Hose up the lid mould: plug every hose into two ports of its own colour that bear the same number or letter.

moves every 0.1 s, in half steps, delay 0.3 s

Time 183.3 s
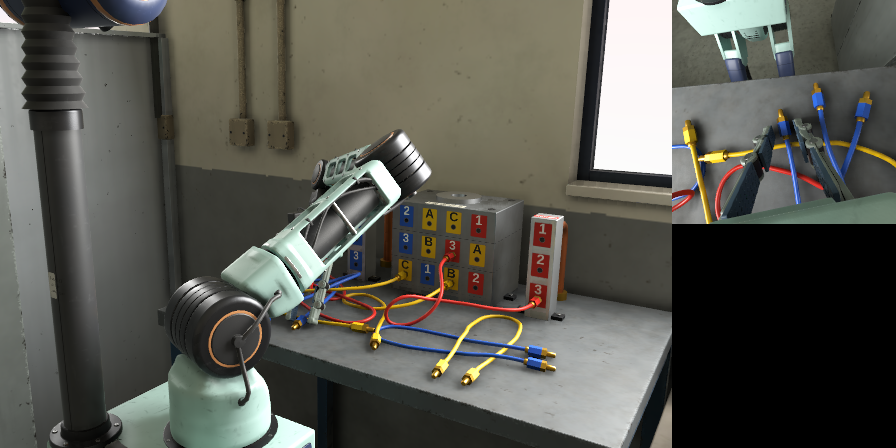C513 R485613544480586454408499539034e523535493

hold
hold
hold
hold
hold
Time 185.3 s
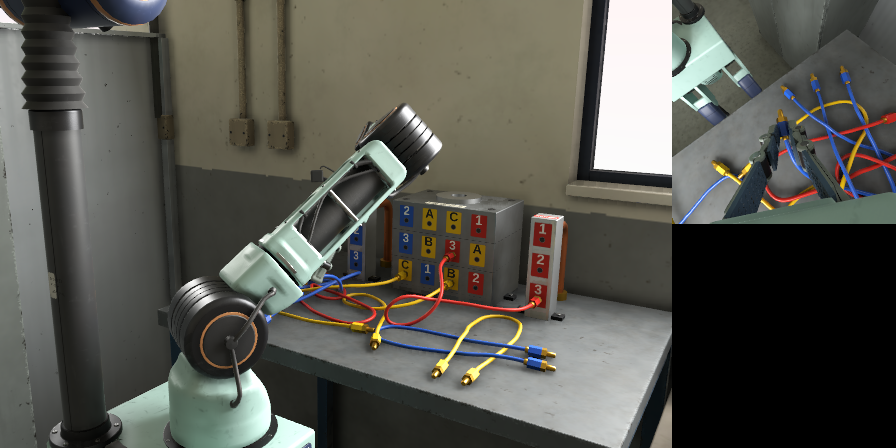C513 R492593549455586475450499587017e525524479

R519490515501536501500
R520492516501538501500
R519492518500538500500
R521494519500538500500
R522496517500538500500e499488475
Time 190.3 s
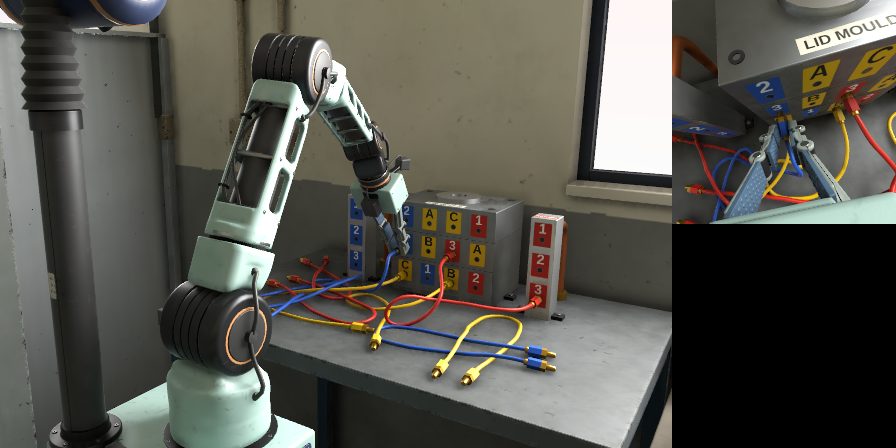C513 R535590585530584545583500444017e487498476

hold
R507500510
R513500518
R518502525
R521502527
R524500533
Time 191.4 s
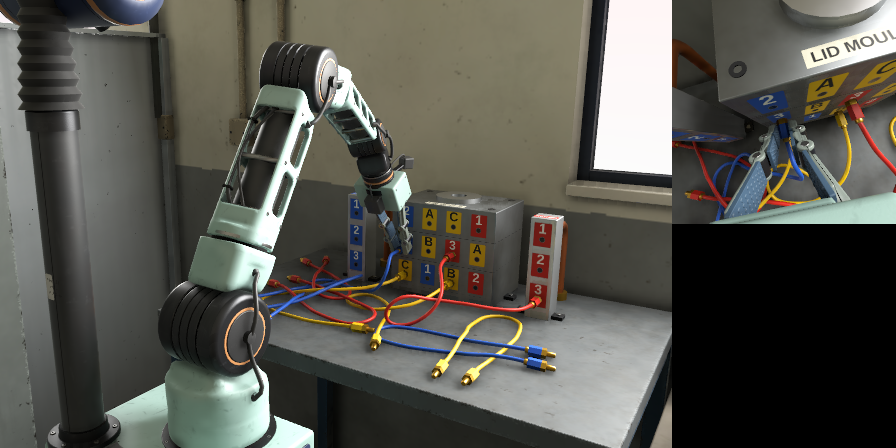C513 R537591589529586542583500444017e489501480

R503500500
R498498493
R494498489
hold
hold
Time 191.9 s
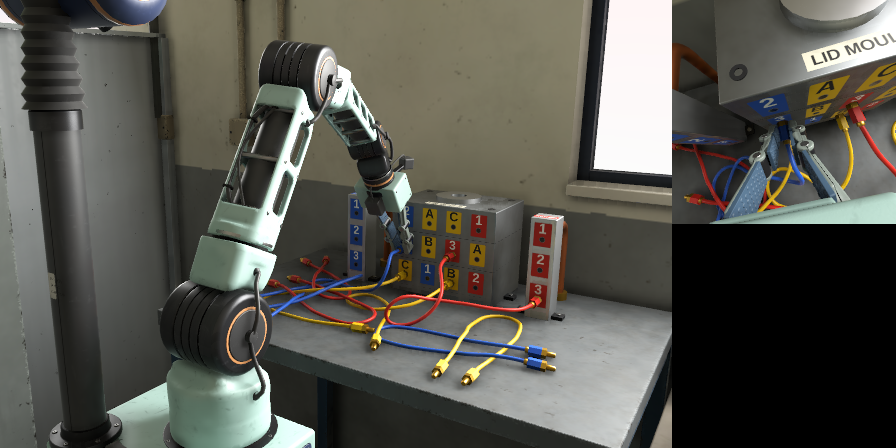C513 R537591589530584545583500444017e489500480

R499498499500500500500
hold
hold
hold
R500500500
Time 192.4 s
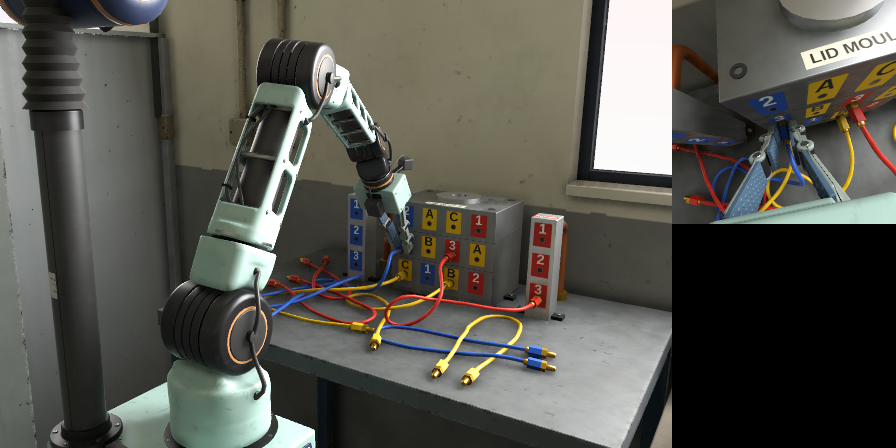C513 R537591589531583546583500444017e488500479

hold
hold
hold
R499500499500500500513
R498498496
R495498490499500501500
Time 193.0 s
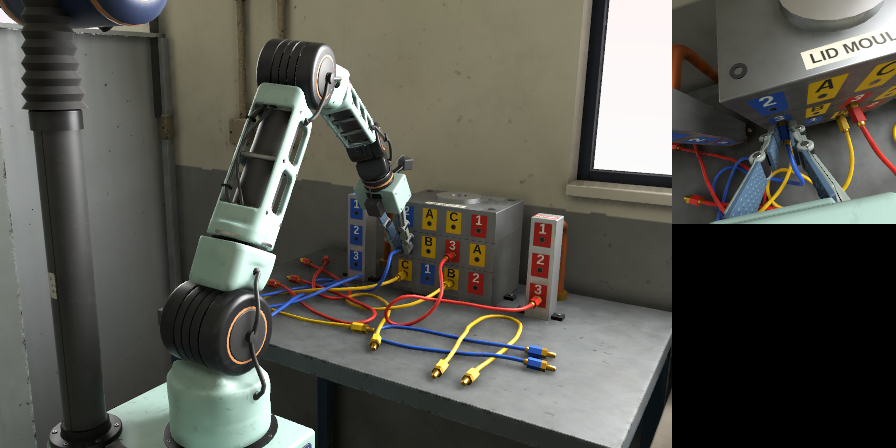C513 R537591589531583546583500444017e488500479

hold
R498500496
R494488497
R487466496499498499500
R472456501497496500500
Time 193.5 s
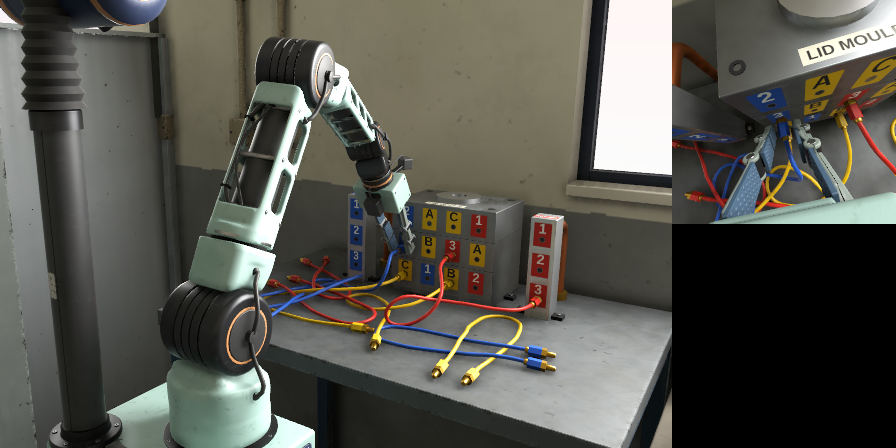C513 R537590587530584545583501444030e488499478

R454462509499494501504
R436476517499492501500
R422486523499490501500
R414498532499488501500
R411508538500486500500
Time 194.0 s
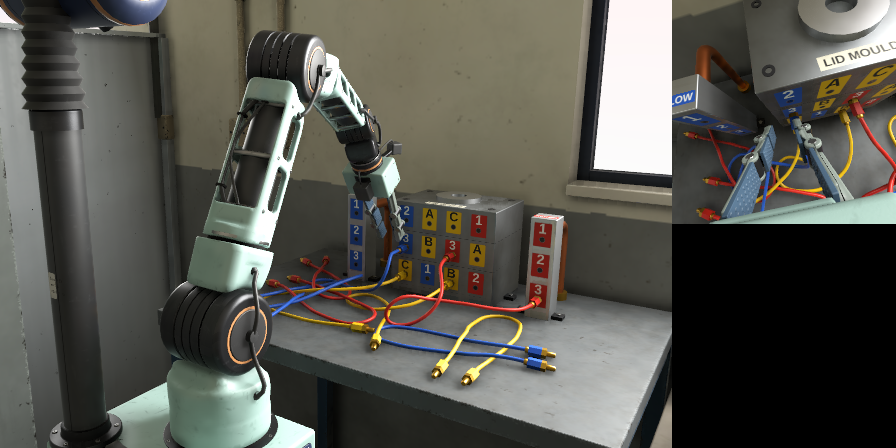C513 R529582588528584546585500447034e485497475

R409516546499484499500
R412520555499484501500
R422524564499484501500
R434528572499482501500
R448532583499480501500
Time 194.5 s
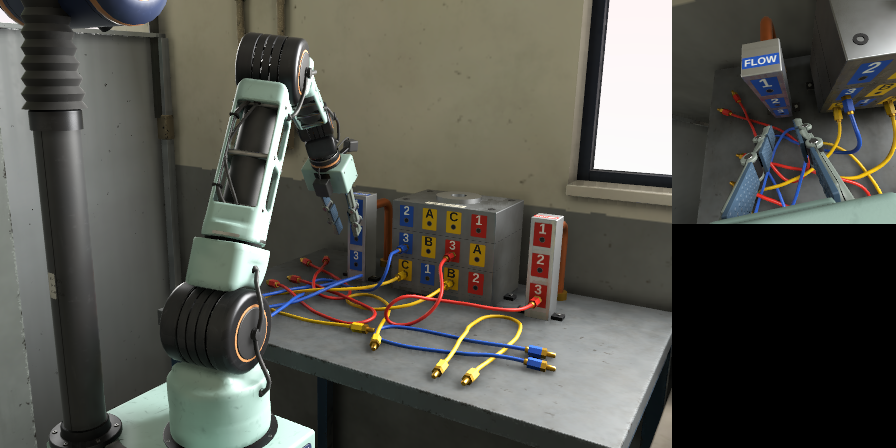C513 R505583598522585548591500458034e480498479

R467534589500480500500
R486534595501480501500
R497534598501480501500
R511534594500480500500
R516534588500482500500
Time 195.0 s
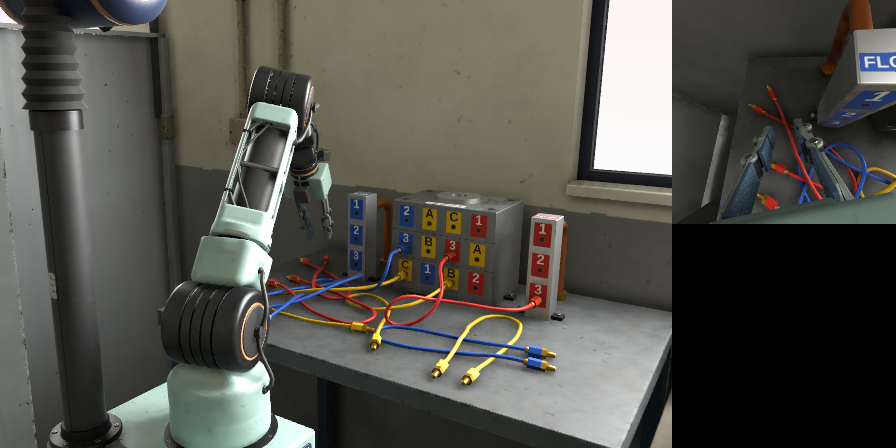C513 R490592620513586549597500474034e481510497

R522530574501486501500
R521526560503488500500
R517516540503492500500
R508506518
hold
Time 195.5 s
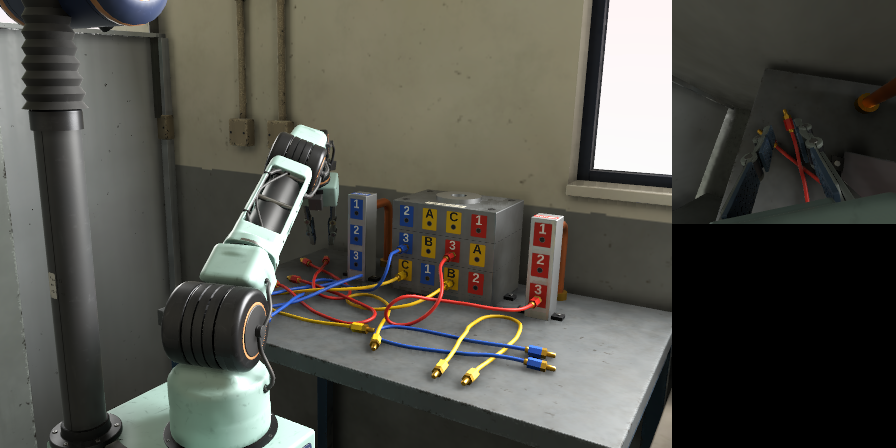C513 R493601643505587549599500490034e484537519

R501496501501500499500
hold
hold
R501520496500498500500
R501540493500496500500
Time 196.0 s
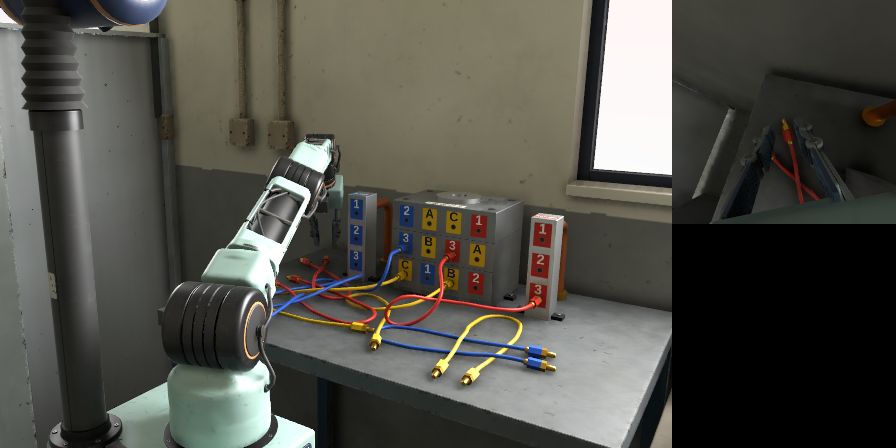C513 R495602646503587550600500493034e483548524

R500546492500496500500
R497536492
R498526493500498500500
R500520497
R500510500
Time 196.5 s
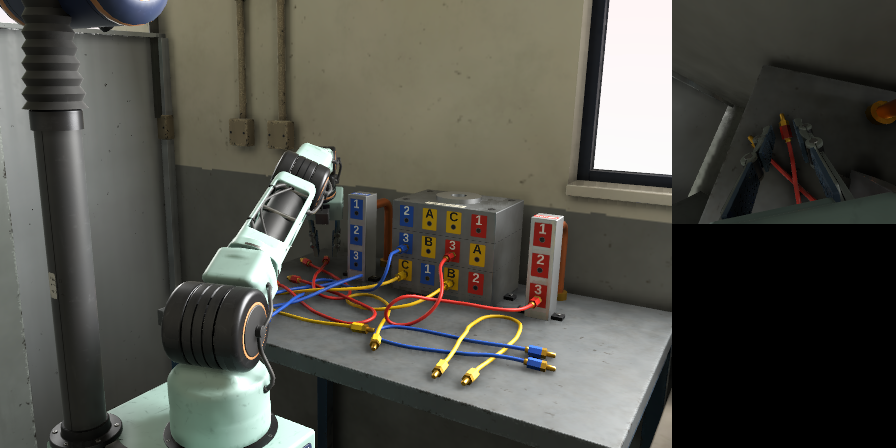C513 R495610645502587550600500495034e485546522

hold
R500500500500500500466
hold
hold
hold
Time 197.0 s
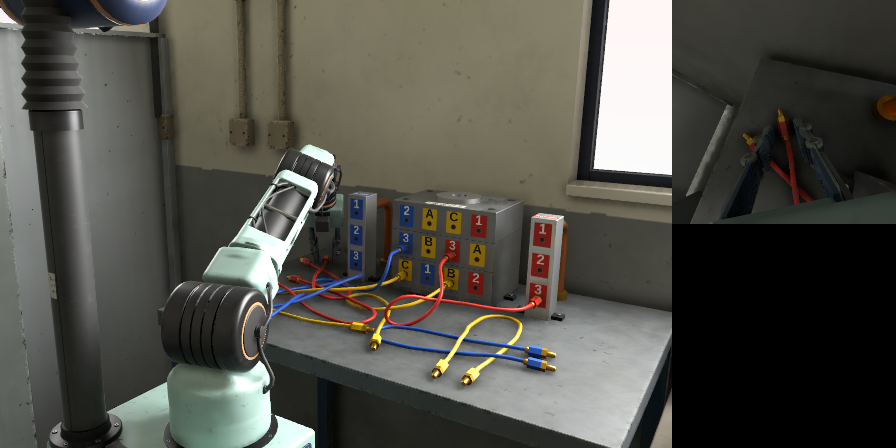C513 R495613644502587550600500496034e487545522

hold
hold
hold
hold
hold
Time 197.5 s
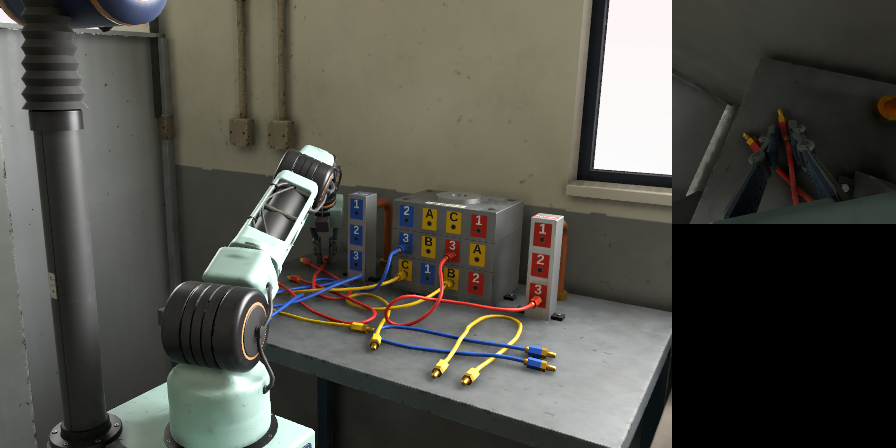C513 R495614644502587550600500496017e487545522

hold
R498488493500502500500
R492472485500506500500
R488448472503510500500
R483434460503514500500e494420456
R482428448500518500500e487418450
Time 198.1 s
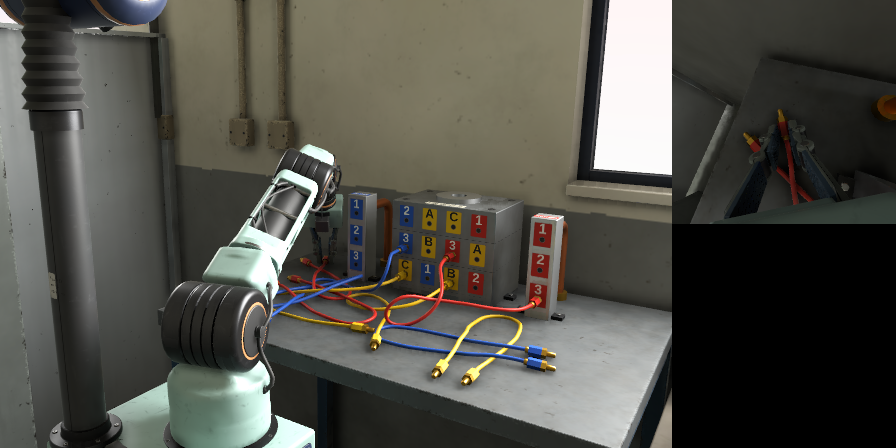C513 R495613644502587550600500495017e487544521

R481432441500520500500e478418447
R483444433500520500500
R485456424500522500500
R491468418500522500500
R495472414497522500500
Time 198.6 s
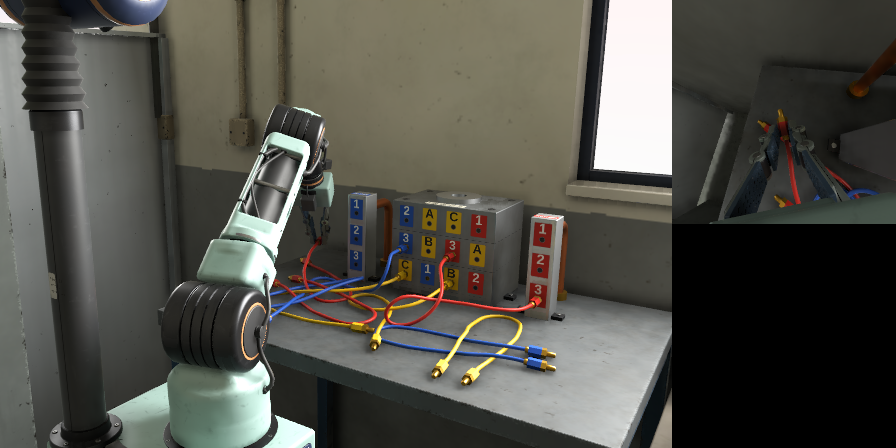C513 R490596633510585551598500481017e483522509

R503478411497522500500
R506482411497520500500
R513486412497518500500
R520488413497518500500
R528488414497516500500
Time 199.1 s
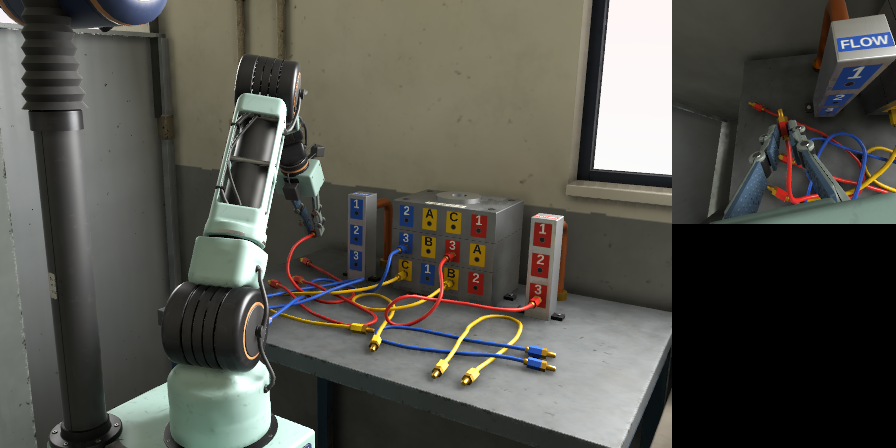C513 R488587610520585549592501461017e475504490

R535488418497512500500
R543490420497510500500
R549490426497508500500
R555490431
R562492435497504500500
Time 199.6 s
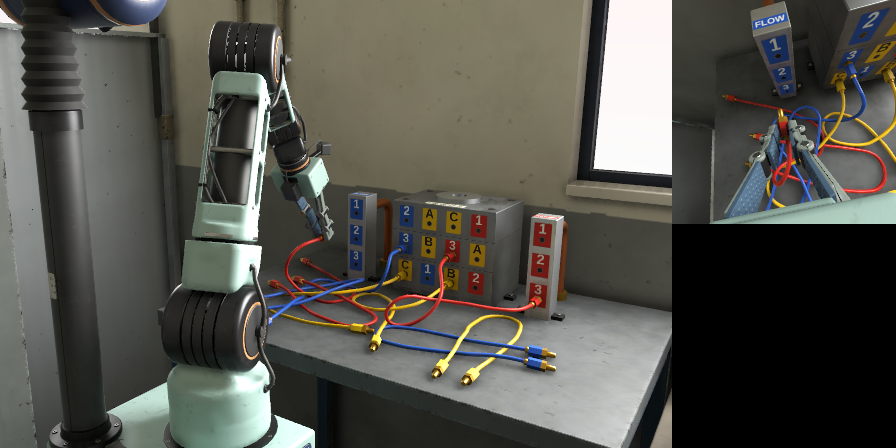C513 R495583587527585545586500448017e471494472

R567496439
R571498443500502500500
R573498447
R574500452
R577504454
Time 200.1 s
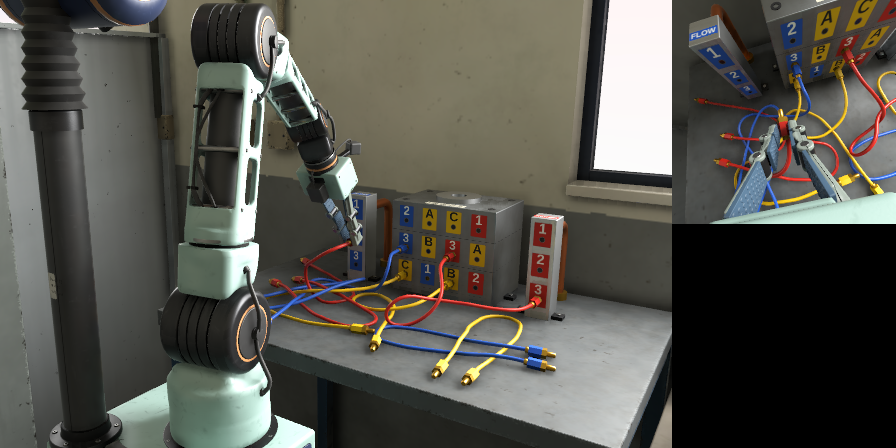C513 R510581568529585543583500444017e470490458

R577504457
R579508458
R582512461499500499500
R581516465
R579522470
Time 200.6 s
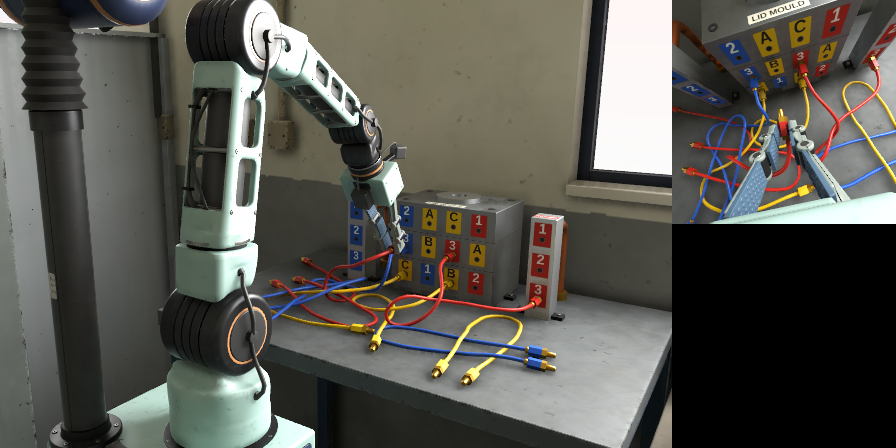C513 R531581555529585544583501444017e471489452

R568540479
R556560489
R543574501
R535578516
R537562537
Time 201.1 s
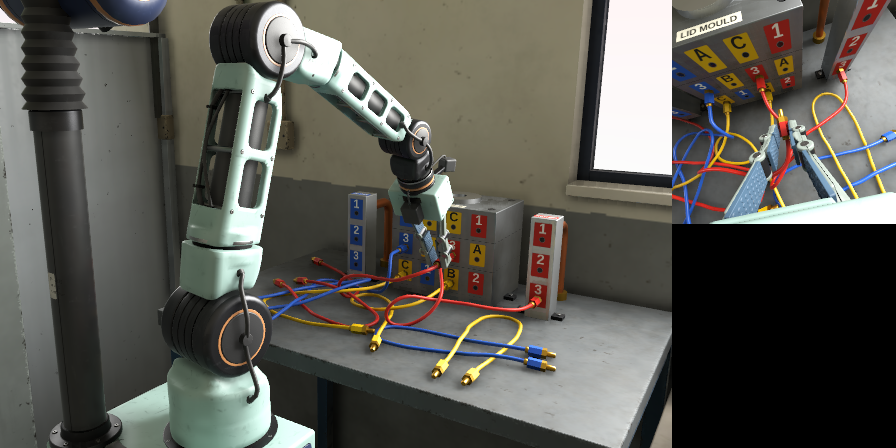C513 R553587546529585543583500444017e478490456

R542542552
R535522548
R524508536
R517500523
R512500519
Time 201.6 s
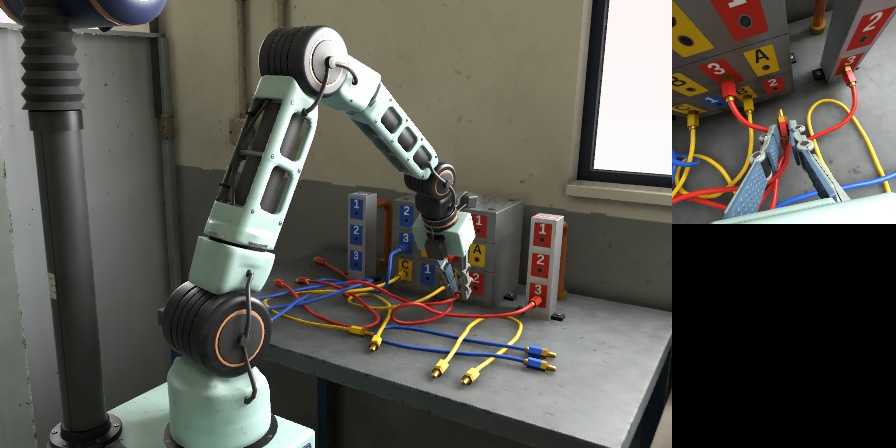C513 R564604553529586543583500444017e492497468

R506500511
hold
hold
hold
hold
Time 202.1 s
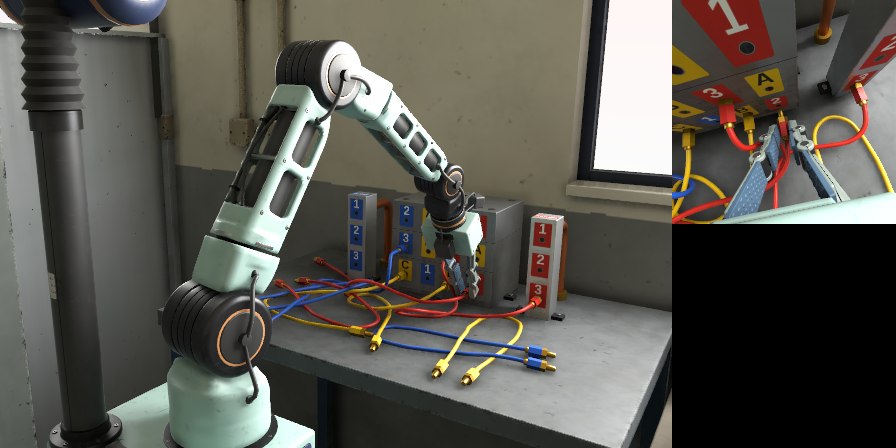C513 R568605559529586543583500444017e496500473

hold
R502502504
R503502506
R506502508
R508500512
R511500515
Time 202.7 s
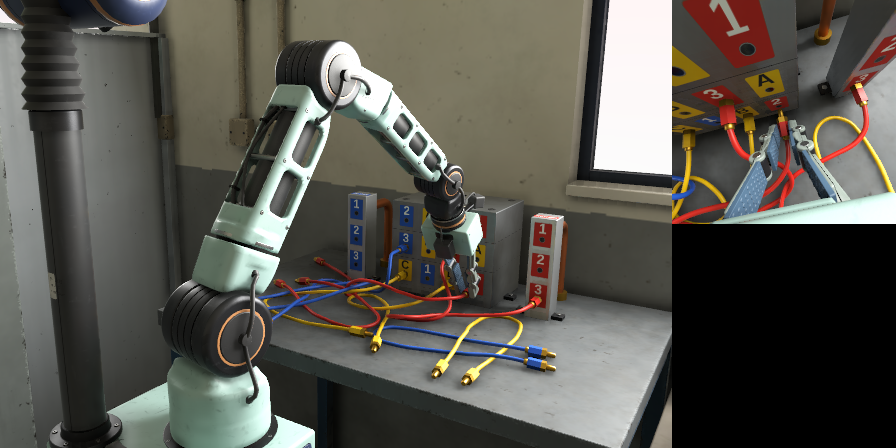C513 R568605559530585543582500443017e496500473

R511500515
R509500511
hold
hold
hold
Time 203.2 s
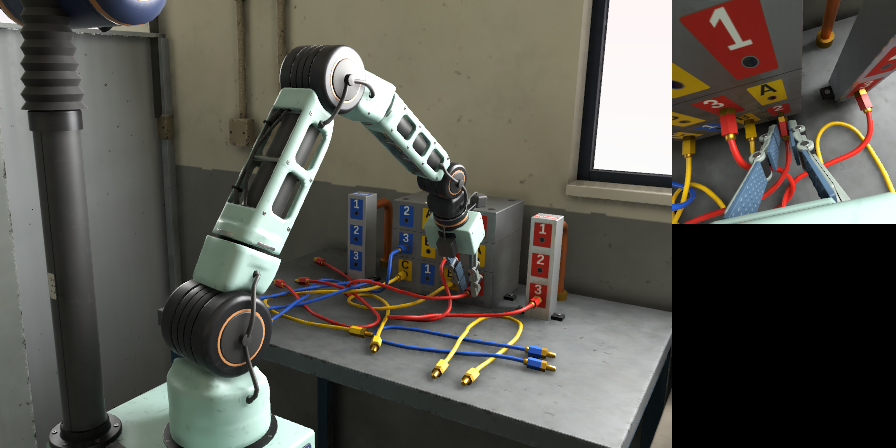C513 R570605562529586542583500444017e497502475

R509502514
R515502522
R520502529
R524502533
R523502532
R526502537
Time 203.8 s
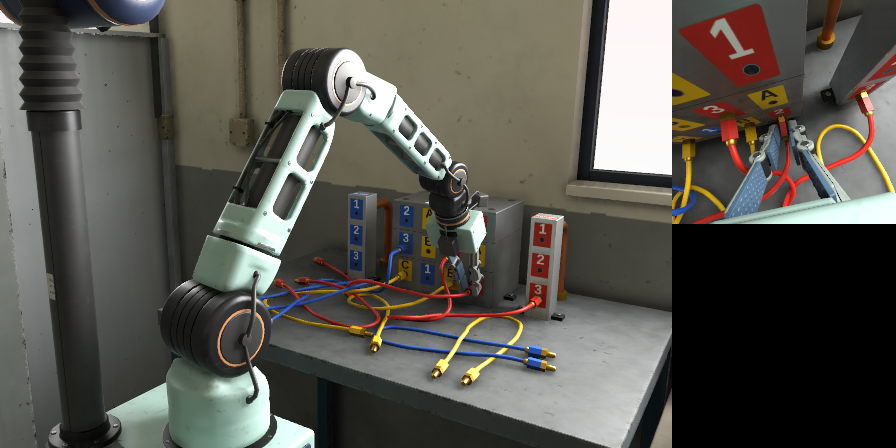C513 R570605563529586542582500443017e498503477

R526502537
R524502536
R514502523
R503500508
R499500499
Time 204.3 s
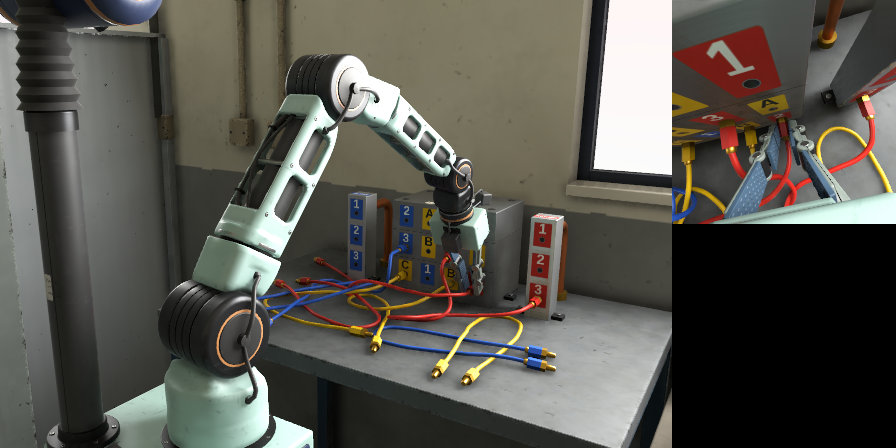C513 R571605564527588539583500444017e500505479

R496500496
R494500495
hold
hold
R499498499500500500500
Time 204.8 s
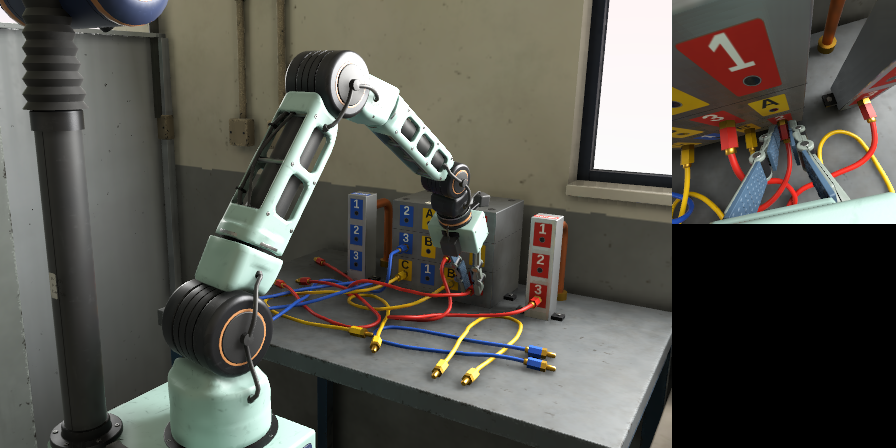C513 R572606565530585543583499444017e498503477

hold
hold
hold
R500500500
hold
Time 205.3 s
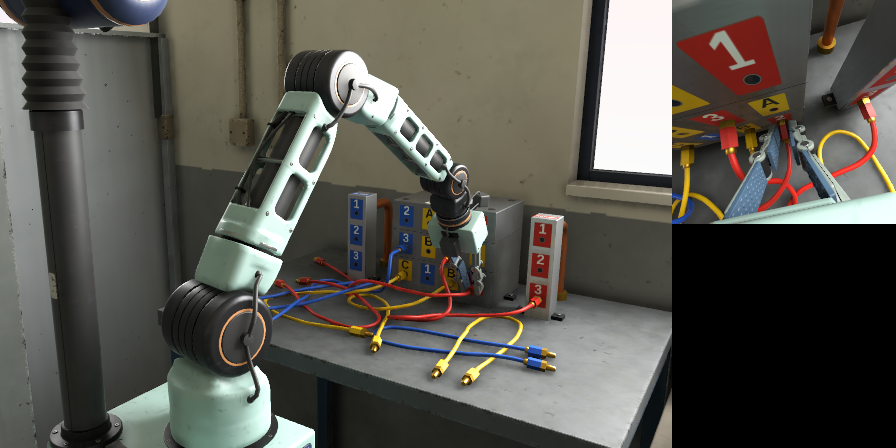C513 R572606565530585543582499443017e498503477

hold
hold
R500500500500500500513
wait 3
R497496497500502500500
R494484492499510501500
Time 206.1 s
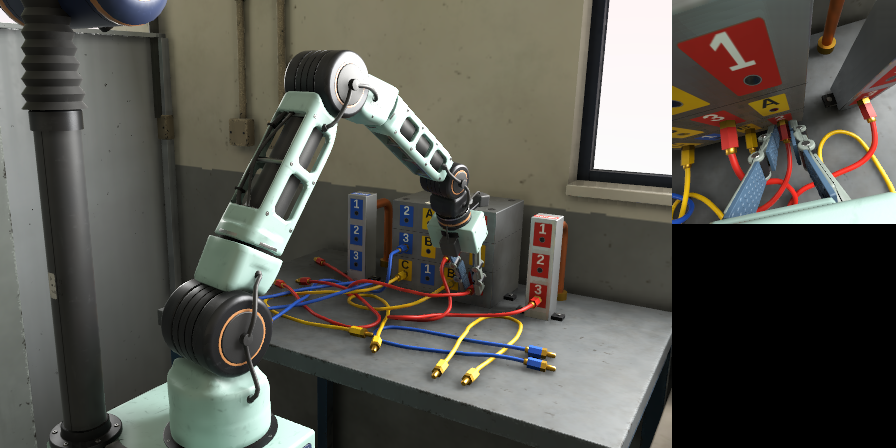C513 R572606565530585543582499443024e498503477

R491470486499520501500
R491460481500528500500
R491454478500534500504
R490454472500536500500
R490456469500538500500
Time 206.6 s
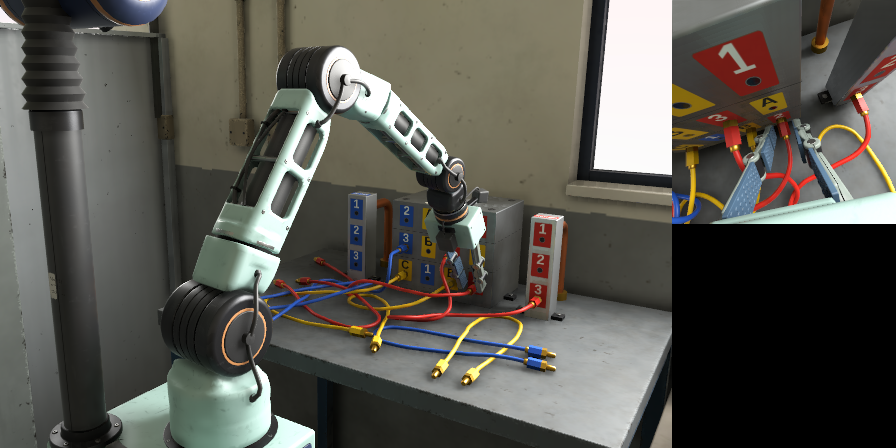C513 R571602563533586540578500437030e494501477

R492460468500538500500
R489462468499538501500
R489466465499538501500
R489466465500538500500
R489468465499538499500
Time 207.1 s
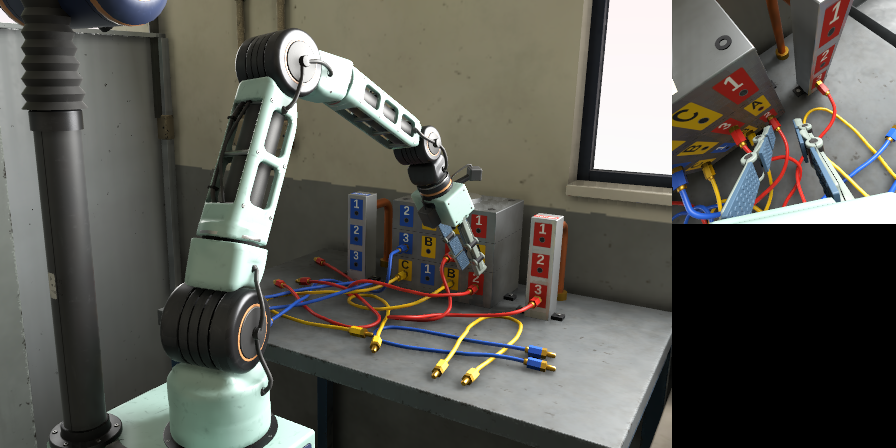C513 R568590555544585528553500415034e481497476

R490472464497538500500
R490474466499538501500
R490474466500538500500
R490478466500538500500
R490482466499538501500
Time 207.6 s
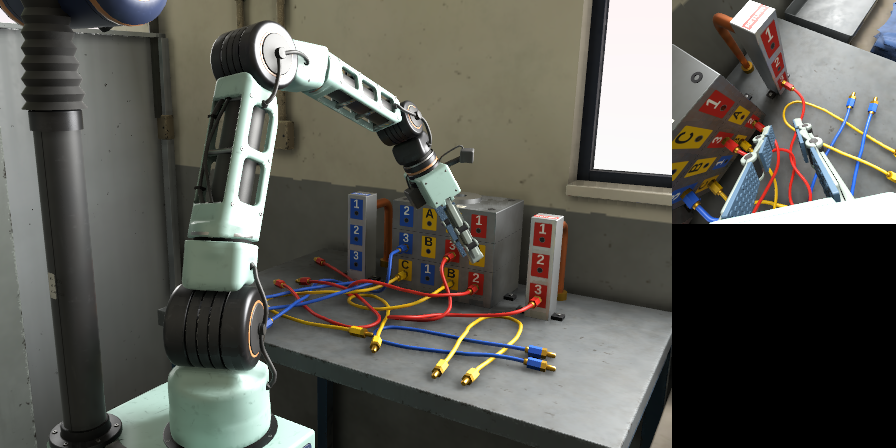C513 R565581546551586510520500402034e473495475

R492484468499538501500
R490486469500538500500
R489488468500538500500
R487490469499538501500
R489492471499538501500
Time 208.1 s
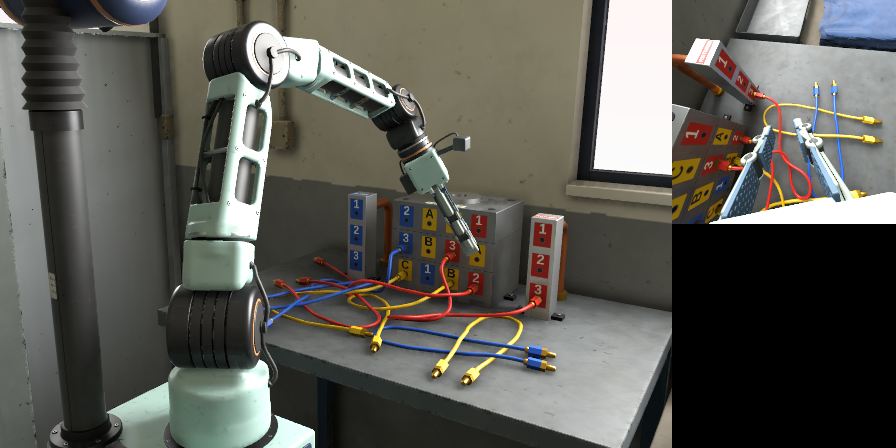C513 R562575537551586492484500401034e471496477

R490496469500538500500
R490500469500536500500
R489502471499536501500
R489506471499538501500
R489508468500538500500
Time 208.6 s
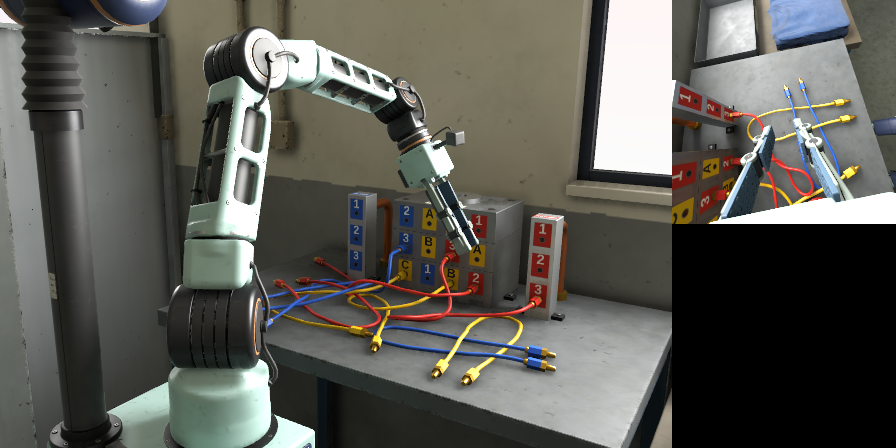C513 R559572528544586475450500413034e470497481

R489510468500538500500
R489512468500538500500
R489518471500538500500e502514524
R487520469499538501500
R487522469499536501500
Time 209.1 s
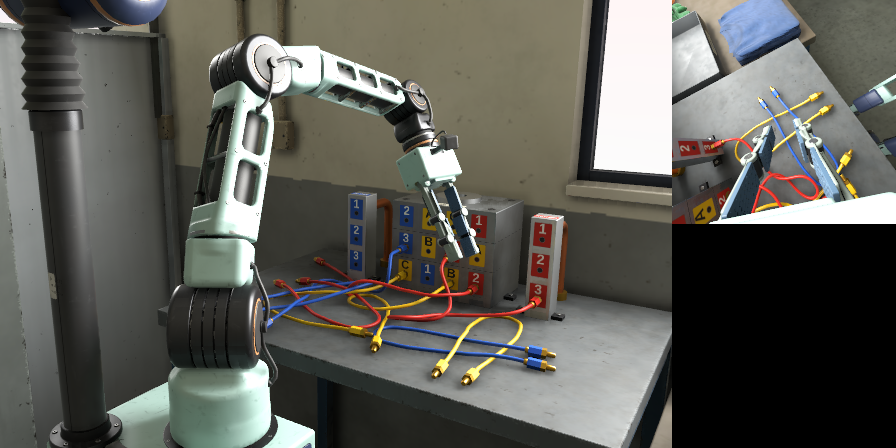C513 R556574520533586461423500436034e471500485

R487524467500536500500
R487528467500538500500
R489530468500538500500
R487534467500538500500
R484536467500536500500
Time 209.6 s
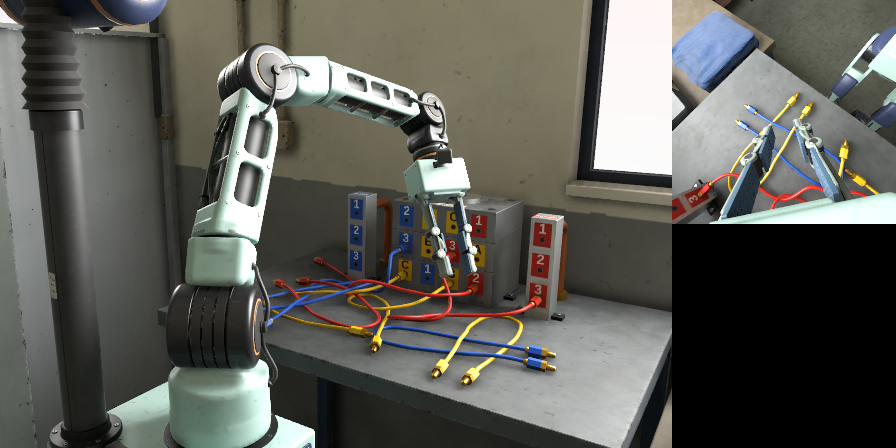C513 R553579511517586452406500467034e473503490

R486536465500538500500
R487536467500538500500
R487538469501536501500
R489538471501536501500
R490536472500536500500
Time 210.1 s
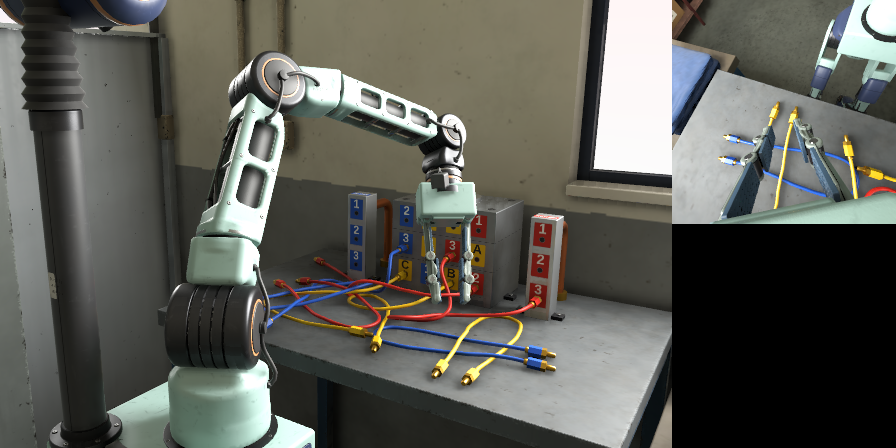C513 R549589502499586449400501503034e476506494

R489534476500536500500
R492528485500530500500
R495522487500524500500
R498512493
hold
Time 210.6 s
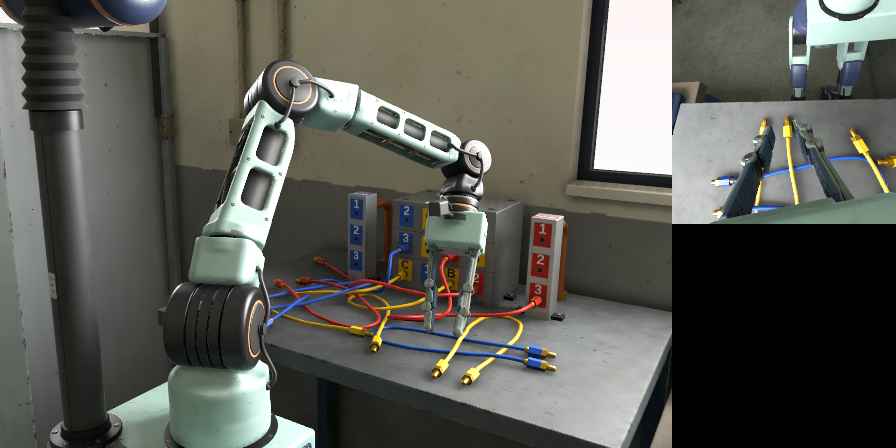C513 R546599494482586453407500536034e481509497

R500500500
hold
R500504500
R503522503500502500500
R505540507500504500500
R505544507500504500500
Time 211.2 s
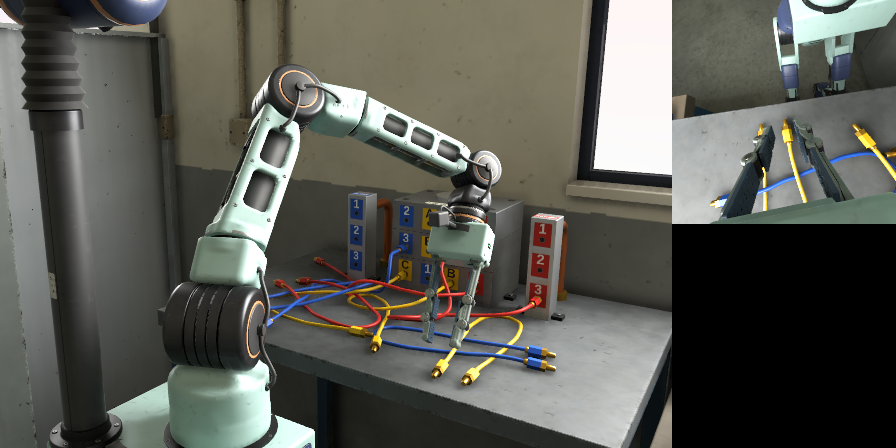C513 R546602492477586455411500546034e483511498

R503536506
R503526503501502499500
R501518501
hold
hold
